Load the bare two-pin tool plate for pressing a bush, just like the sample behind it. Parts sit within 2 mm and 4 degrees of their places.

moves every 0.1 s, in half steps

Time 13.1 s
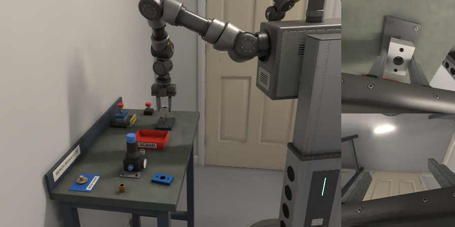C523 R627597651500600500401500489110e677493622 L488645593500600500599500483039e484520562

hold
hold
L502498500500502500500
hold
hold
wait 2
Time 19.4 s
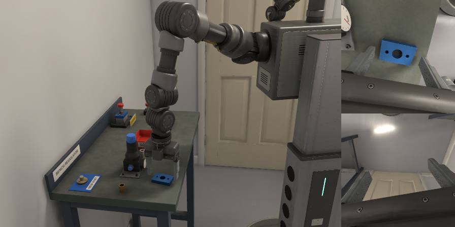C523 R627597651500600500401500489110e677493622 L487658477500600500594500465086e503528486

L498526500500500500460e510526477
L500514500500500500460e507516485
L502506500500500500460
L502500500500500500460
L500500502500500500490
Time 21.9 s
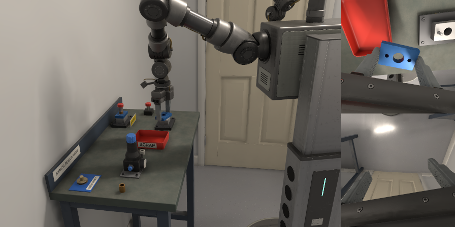C523 R627597651500600500401500489110e677493622 L487639566500600500546500589067e486517529

L500496634502444500500
L497502625502454500500
L499514603502468500500
L499524579502482500500
L500532547
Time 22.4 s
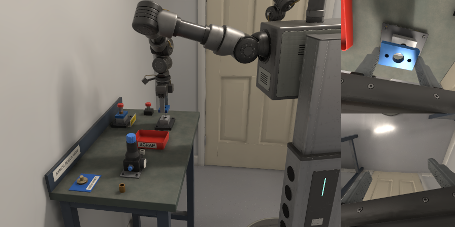C523 R627597651500600500401500489110e677493622 L487642591500600500518500598067e478532543

L501532520
L501520504
hold
hold
hold
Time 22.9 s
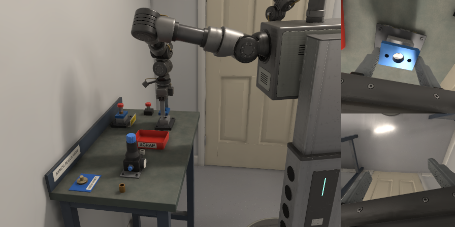C523 R627597651500600500401500489110e677493622 L487645592500600501518500598067e476538545

L500500500
hold
L500502500
L502504502
L502508502
L502512500
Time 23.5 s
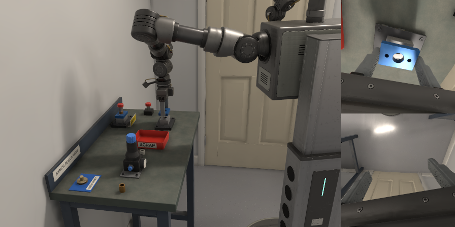C523 R627597651500600500401500489110e677493622 L487646593500600501518499598067e475539545

L502520498
L502524498
L500522500
L498516500
L500508500
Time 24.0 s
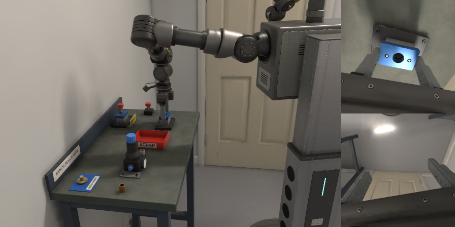C523 R627597651500600500401500489110e677493622 L488651593500600500518500598067e474544546

hold
hold
L500500500500500500513
hold
hold
hold
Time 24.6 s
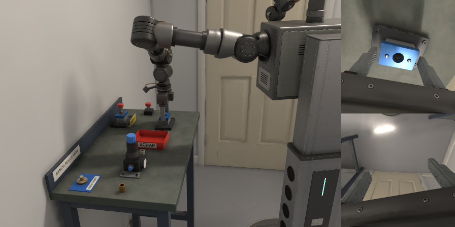C523 R627597651500600500401500489110e677493622 L487652593500600501518500598080e474545546

L500494500
L500476500
L500452498500502500460
L501424496500504500460
L500404490500506500460
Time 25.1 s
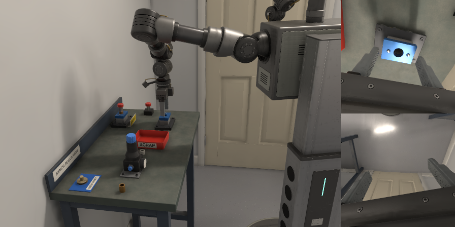C523 R627597651500600500401500489110e677493622 L487644592500600501519500598066e476536545

L496396477500510500472
L493398460498514500500
L485416435498518500500
L480438413500522500500
L473464394500524498500
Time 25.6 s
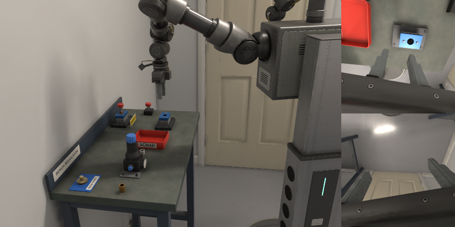C523 R628597651500600500401500489110e677493622 L484622581499600500531500595038e487514531

L471484384500526498500
L470498377498526500500
L472500380498526500500
L472500380498524500500
L472498380500524500500
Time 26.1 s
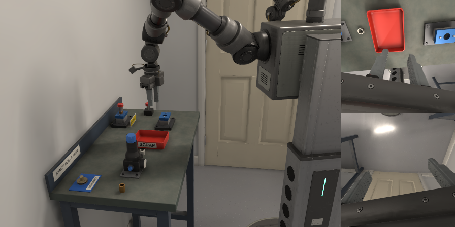C523 R627597651500600500401500489110e677493622 L477620552500600500551500586038e499508511

L470498379500526502500
L470498379498526502500
L470500377498526500500
L472500380498526500500
L470498379500526500500
